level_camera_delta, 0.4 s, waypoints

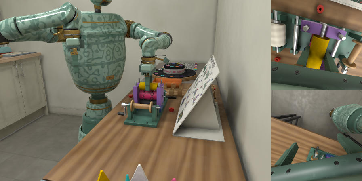R -259 164 868, 0 100 0, -31 0 95, 110. L 57 297 992, 0 100 0, -27 0 -96, 37. Base. Camera 424, -1 30 95, 100 3 0

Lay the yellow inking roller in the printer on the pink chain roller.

R500500500 L500501500500500500539 B500500500
